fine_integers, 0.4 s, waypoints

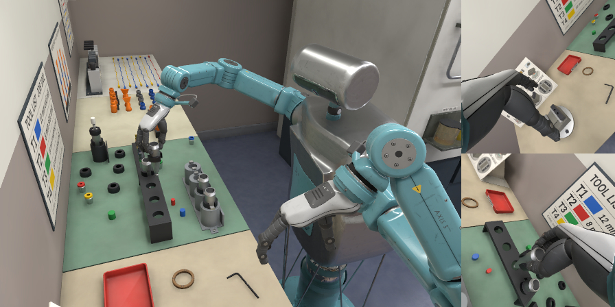R 592 -145 1063, 0 0 -100, 81 59 0, 23, tips 16 28 124, 23 66 125, 5 66 125. L 339 411 1181, 0 0 -100, -100 0 0, 96, tips 15 12 123, 21 -106 124, 4 -106 125. Base. Camera 531 778 1604, -16 -84 -52, -99 17 4
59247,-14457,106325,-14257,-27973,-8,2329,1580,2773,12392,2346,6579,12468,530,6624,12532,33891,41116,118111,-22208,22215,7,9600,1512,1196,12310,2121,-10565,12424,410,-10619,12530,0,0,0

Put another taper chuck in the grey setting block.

53632,-15465,107899,-20047,-24219,-48,842,1774,5325,11514,2212,5396,12118,527,5267,11992,33881,41140,118076,-22211,22218,10,9600,1512,1196,12310,2121,-10565,12424,410,-10619,12530,1,-17,0
